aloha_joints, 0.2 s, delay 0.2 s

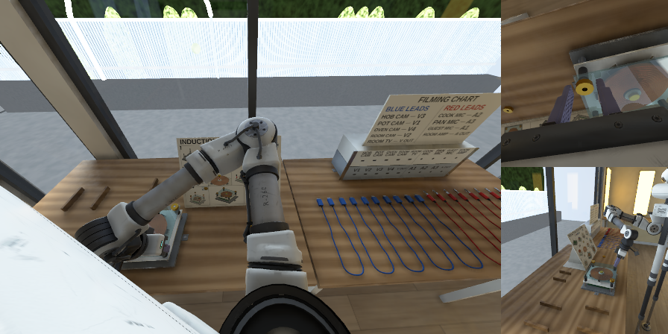R joints -22 106 -96 134 -96 86 -51, 305 375 106, 26 13 -96, -47 88 -1, 37. Torso joints 674. Base. Camera 244 36 632, 66 32 -68, 44 -90 0
[-0.391, 1.844, -1.675, 2.341, -1.675, 1.494, -0.897, 0.34, 0.674, 0.000, 0.000, 0.000]

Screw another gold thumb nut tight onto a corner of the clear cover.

[-0.298, 1.756, -1.621, 2.239, -1.498, 1.443, -1.109, 0.34, 0.674, 0.000, 0.000, 0.000]
